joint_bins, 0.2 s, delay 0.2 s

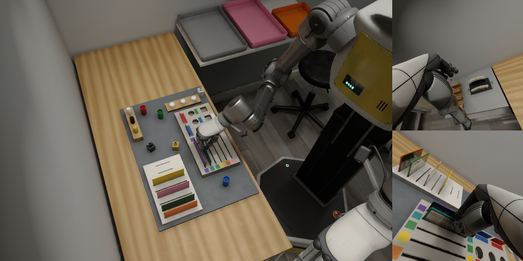R joints -5 22 -23 119 -14 -75 51, 502 -306 89, 11 -4 -99, 93 -36 11, 0, tips 17 41 134, 19 58 136, 7 49 68, -11 47 60. L joints 72 58 -36 117 66 -103 62, 648 224 557, 0 0 -100, -100 0 0, 104, tips 9 10 133, 25 -112 135, 7 -113 135, -11 -113 131. Torso joints 868. Base. Camera 920 198 1156, -34 -46 -82, -81 59 0

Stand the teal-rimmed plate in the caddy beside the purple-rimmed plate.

129 130 127 130 130 125 129 8 127 124 128 127 134 128 128 127 130 128 127 130 128 128 128 128 128 128 128 255 128 128 128 128 128 128 128 128 128 128 128 128 127 128 128 128
